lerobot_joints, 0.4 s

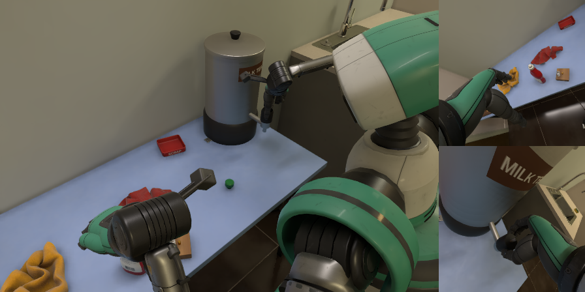R joints 124 62 -113 121 -118 98 -63, 503 -293 180, 0 0 -100, 51 -86 0, 34, tips 19 20 124, 23 71 126, 5 68 125, -10 42 57, -22 42 51. L joints -16 60 77 136 88 -102 18, 339 405 328, 0 0 -100, -100 0 0, 96, tips 15 12 123, 21 -106 124, 4 -106 125, -13 -107 122, -28 -104 102. Torso joints 150. Base. Camera 60 533 801, 47 -60 -65, -77 -64 3
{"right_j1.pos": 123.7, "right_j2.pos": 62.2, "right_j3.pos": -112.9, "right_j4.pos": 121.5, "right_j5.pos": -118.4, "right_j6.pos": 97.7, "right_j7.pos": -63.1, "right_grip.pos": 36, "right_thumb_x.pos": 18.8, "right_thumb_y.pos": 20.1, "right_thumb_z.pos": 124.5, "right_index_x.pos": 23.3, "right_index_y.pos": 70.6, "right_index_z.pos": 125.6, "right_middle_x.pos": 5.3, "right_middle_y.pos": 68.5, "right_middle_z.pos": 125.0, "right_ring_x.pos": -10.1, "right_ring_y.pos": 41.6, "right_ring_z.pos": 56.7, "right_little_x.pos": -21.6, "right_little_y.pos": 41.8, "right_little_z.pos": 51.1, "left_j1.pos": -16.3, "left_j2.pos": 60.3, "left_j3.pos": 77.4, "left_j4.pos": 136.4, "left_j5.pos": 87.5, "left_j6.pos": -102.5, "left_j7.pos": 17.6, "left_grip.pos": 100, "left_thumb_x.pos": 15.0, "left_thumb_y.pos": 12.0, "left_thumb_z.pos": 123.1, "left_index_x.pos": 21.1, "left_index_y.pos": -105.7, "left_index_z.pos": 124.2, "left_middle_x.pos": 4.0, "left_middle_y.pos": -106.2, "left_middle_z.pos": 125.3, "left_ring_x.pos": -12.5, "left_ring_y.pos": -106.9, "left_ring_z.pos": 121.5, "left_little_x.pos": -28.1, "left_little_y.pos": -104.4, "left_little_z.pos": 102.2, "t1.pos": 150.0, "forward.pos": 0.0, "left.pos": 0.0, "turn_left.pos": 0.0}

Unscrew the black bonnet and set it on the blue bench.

{"right_j1.pos": 124.6, "right_j2.pos": 71.6, "right_j3.pos": -113.3, "right_j4.pos": 127.4, "right_j5.pos": -125.2, "right_j6.pos": 84.5, "right_j7.pos": -85.3, "right_grip.pos": 20, "right_thumb_x.pos": 16.6, "right_thumb_y.pos": 53.3, "right_thumb_z.pos": 113.4, "right_index_x.pos": 21.5, "right_index_y.pos": 52.7, "right_index_z.pos": 120.7, "right_middle_x.pos": 5.3, "right_middle_y.pos": 54.7, "right_middle_z.pos": 120.0, "right_ring_x.pos": -10.3, "right_ring_y.pos": 43.0, "right_ring_z.pos": 55.3, "right_little_x.pos": -21.4, "right_little_y.pos": 42.0, "right_little_z.pos": 51.0, "left_j1.pos": -16.4, "left_j2.pos": 60.3, "left_j3.pos": 77.3, "left_j4.pos": 136.3, "left_j5.pos": 87.5, "left_j6.pos": -102.4, "left_j7.pos": 17.5, "left_grip.pos": 100, "left_thumb_x.pos": 15.0, "left_thumb_y.pos": 12.0, "left_thumb_z.pos": 123.1, "left_index_x.pos": 21.1, "left_index_y.pos": -105.7, "left_index_z.pos": 124.2, "left_middle_x.pos": 4.0, "left_middle_y.pos": -106.2, "left_middle_z.pos": 125.3, "left_ring_x.pos": -12.5, "left_ring_y.pos": -106.9, "left_ring_z.pos": 121.5, "left_little_x.pos": -28.1, "left_little_y.pos": -104.4, "left_little_z.pos": 102.2, "t1.pos": 150.0, "forward.pos": 0.0, "left.pos": 0.0, "turn_left.pos": 0.0}
